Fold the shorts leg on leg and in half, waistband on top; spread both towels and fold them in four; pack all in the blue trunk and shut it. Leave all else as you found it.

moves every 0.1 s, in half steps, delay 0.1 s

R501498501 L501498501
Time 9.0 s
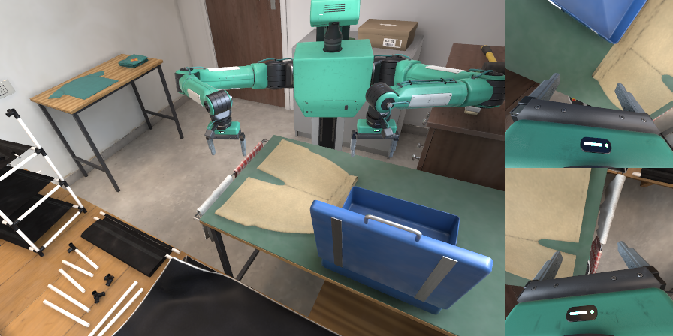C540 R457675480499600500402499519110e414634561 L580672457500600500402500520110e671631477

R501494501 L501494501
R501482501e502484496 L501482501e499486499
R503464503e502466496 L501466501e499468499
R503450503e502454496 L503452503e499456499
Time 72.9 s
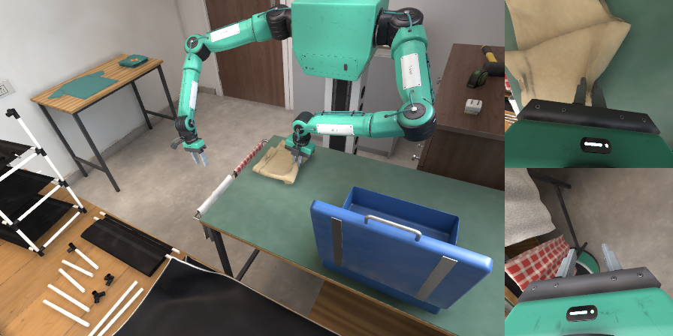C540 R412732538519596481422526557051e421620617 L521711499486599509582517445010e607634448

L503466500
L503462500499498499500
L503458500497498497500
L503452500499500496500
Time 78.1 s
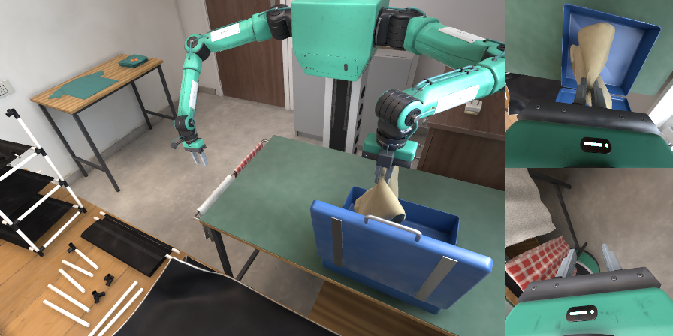C540 R412732538518596481422526557051e421619617 L566646398500600500586500448010e649596443

hold
hold
hold
hold
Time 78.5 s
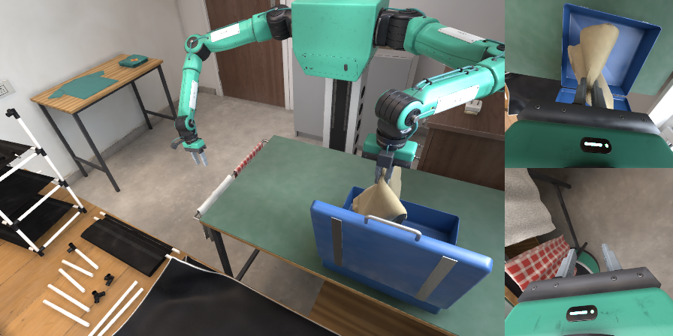C540 R412732538519596481422526557051e421620617 L566646398500600500586500448010e649596443

hold
hold
hold
hold
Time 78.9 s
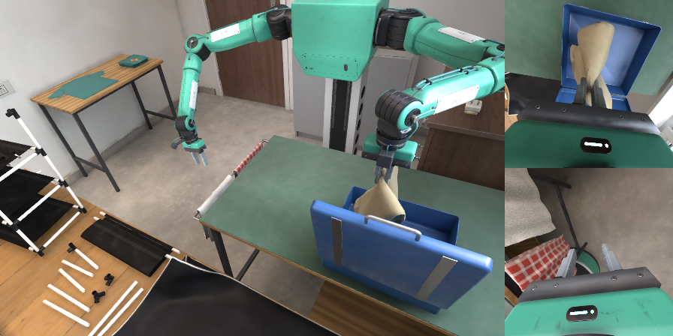C540 R412732538519596481422526557051e421620617 L566646398500600500586500448010e649596443

hold
hold
hold
hold
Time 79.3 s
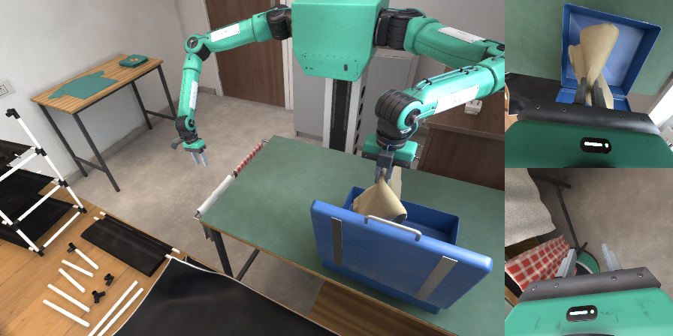C540 R412732538519596481422526557051e421620617 L566646398500600500586500448010e649596443

hold
hold
hold
hold
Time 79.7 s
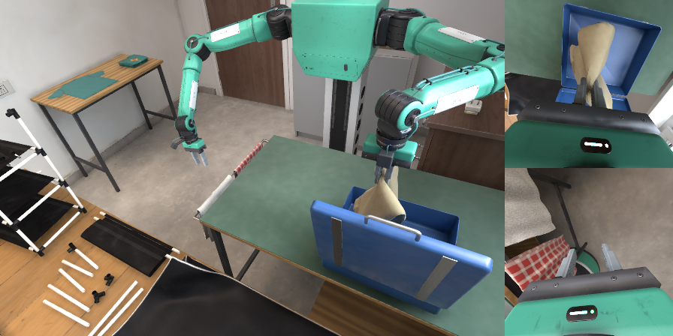C540 R412732538519596481422526557051e421620617 L566646398500600500586500448010e649596443

hold
hold
hold
hold
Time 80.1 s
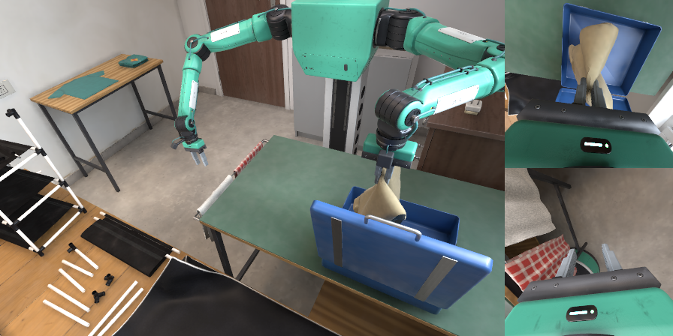C540 R412732538519596481422526557051e421620617 L566646398500600500586500448010e649596443

hold
hold
hold
hold
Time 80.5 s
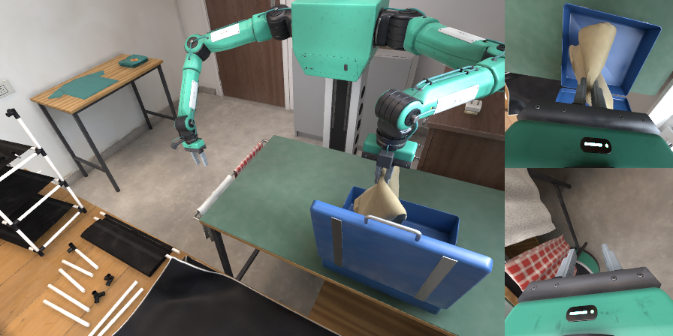C540 R412732538519596481422526557051e421620617 L566646398500600500586500448010e649596443

hold
hold
hold
hold
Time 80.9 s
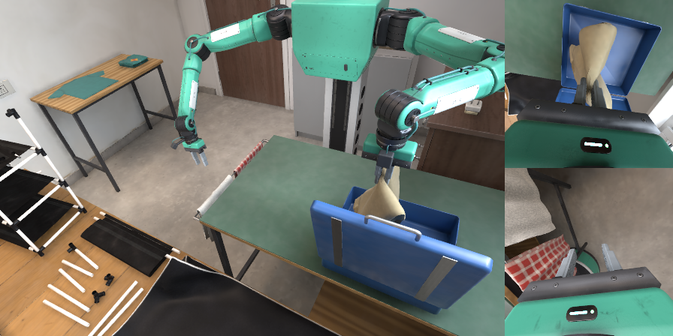C540 R412732538519596481422526557051e421620617 L566646398500600500586500448010e649596443

hold
hold
hold
hold
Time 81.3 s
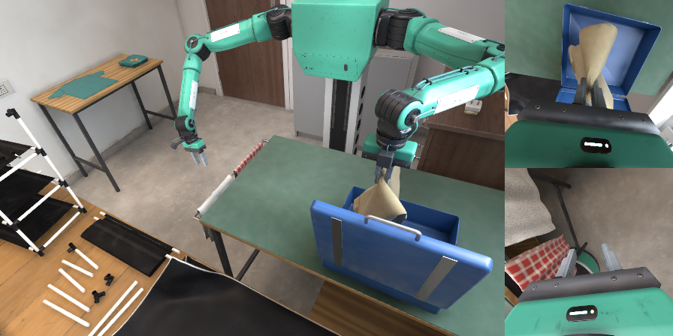C540 R412732538519596481422526557051e421620617 L566646398500600500586500448010e649596443

hold
L497496506
L490496509
L484494512
L480492513
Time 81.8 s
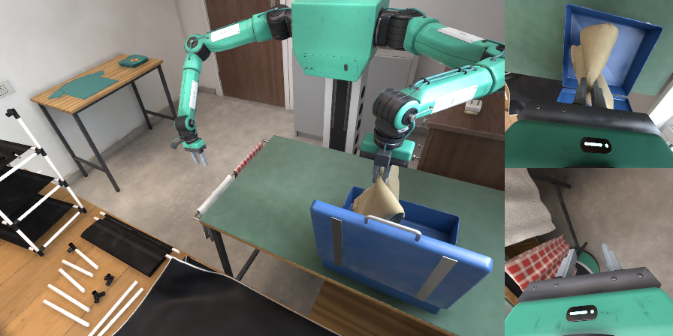C540 R412732538518596481422526557051e421620617 L564646399500600500586500448010e648596443

L474492516
L471492518
L466494522
L462492524500502500500
